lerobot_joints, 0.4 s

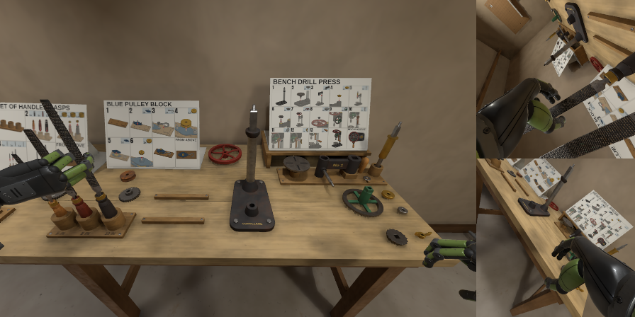R joints -20 38 67 127 94 -98 -29, 269 -420 117, 22 12 -97, 84 48 25, 48, tips 15 16 124, 24 78 125, 6 79 125, -10 41 65, -21 39 60. L joints 13 37 37 115 96 -71 -120, 474 378 263, 100 -2 -1, 2 100 -1, 36, tips 15 -22 124, 24 -72 126, 6 -72 125, -10 -40 66, -22 -39 59. Torso joints 329. Base. Camera 108 -2 516, 82 -1 -57, -2 -100 0
{"right_j1.pos": -19.9, "right_j2.pos": 38.5, "right_j3.pos": 67.1, "right_j4.pos": 127.3, "right_j5.pos": 93.7, "right_j6.pos": -98.2, "right_j7.pos": -28.6, "right_grip.pos": 50, "right_thumb_x.pos": 15.2, "right_thumb_y.pos": 15.8, "right_thumb_z.pos": 124.2, "right_index_x.pos": 23.6, "right_index_y.pos": 78.4, "right_index_z.pos": 125.3, "right_middle_x.pos": 6.2, "right_middle_y.pos": 78.6, "right_middle_z.pos": 125.4, "right_ring_x.pos": -9.7, "right_ring_y.pos": 40.7, "right_ring_z.pos": 65.4, "right_little_x.pos": -21.5, "right_little_y.pos": 39.2, "right_little_z.pos": 59.8, "left_j1.pos": 12.9, "left_j2.pos": 36.7, "left_j3.pos": 37.0, "left_j4.pos": 115.4, "left_j5.pos": 95.9, "left_j6.pos": -70.9, "left_j7.pos": -119.8, "left_grip.pos": 37, "left_thumb_x.pos": 15.1, "left_thumb_y.pos": -21.6, "left_thumb_z.pos": 124.4, "left_index_x.pos": 23.8, "left_index_y.pos": -72.3, "left_index_z.pos": 125.7, "left_middle_x.pos": 6.0, "left_middle_y.pos": -72.3, "left_middle_z.pos": 125.4, "left_ring_x.pos": -9.8, "left_ring_y.pos": -40.3, "left_ring_z.pos": 65.8, "left_little_x.pos": -21.5, "left_little_y.pos": -39.3, "left_little_z.pos": 59.3, "t1.pos": 329.0, "forward.pos": 0.0, "left.pos": 0.0, "turn_left.pos": 0.0}

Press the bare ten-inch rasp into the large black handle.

{"right_j1.pos": -19.9, "right_j2.pos": 38.5, "right_j3.pos": 67.1, "right_j4.pos": 127.3, "right_j5.pos": 93.7, "right_j6.pos": -98.2, "right_j7.pos": -28.6, "right_grip.pos": 50, "right_thumb_x.pos": 15.3, "right_thumb_y.pos": 15.6, "right_thumb_z.pos": 124.2, "right_index_x.pos": 23.6, "right_index_y.pos": 78.5, "right_index_z.pos": 125.2, "right_middle_x.pos": 6.1, "right_middle_y.pos": 78.6, "right_middle_z.pos": 125.4, "right_ring_x.pos": -9.8, "right_ring_y.pos": 40.8, "right_ring_z.pos": 65.2, "right_little_x.pos": -20.8, "right_little_y.pos": 39.0, "right_little_z.pos": 59.3, "left_j1.pos": 5.1, "left_j2.pos": 34.8, "left_j3.pos": 48.5, "left_j4.pos": 123.4, "left_j5.pos": 100.8, "left_j6.pos": -75.4, "left_j7.pos": -116.7, "left_grip.pos": 37, "left_thumb_x.pos": 15.3, "left_thumb_y.pos": -21.6, "left_thumb_z.pos": 124.4, "left_index_x.pos": 23.8, "left_index_y.pos": -72.2, "left_index_z.pos": 125.8, "left_middle_x.pos": 5.9, "left_middle_y.pos": -72.9, "left_middle_z.pos": 125.5, "left_ring_x.pos": -9.9, "left_ring_y.pos": -40.3, "left_ring_z.pos": 65.4, "left_little_x.pos": -21.3, "left_little_y.pos": -39.5, "left_little_z.pos": 59.1, "t1.pos": 329.0, "forward.pos": 0.0, "left.pos": 0.1, "turn_left.pos": 0.0}
